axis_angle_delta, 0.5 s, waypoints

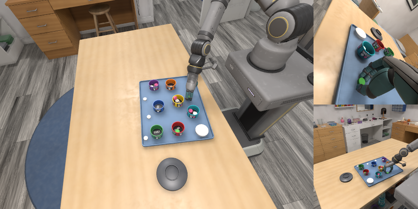R 370 7 17, 0 0 -100, 63 78 -1, 14, tips 13 26 104, 20 54 105, 6 53 104. Base. Camera 597 437 606, -8 -58 -81, -97 23 -6

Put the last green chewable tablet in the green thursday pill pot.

position: 0.3 0.2 2.4; rotation: 0.81 -0.57 0.13 0.4; gripper: 1.2; thumb: 0.0 0.1 0.0; index: 0.0 -0.2 -0.1; middle: 0.0 -0.1 0.0
base: 0.0 0.0 0.0
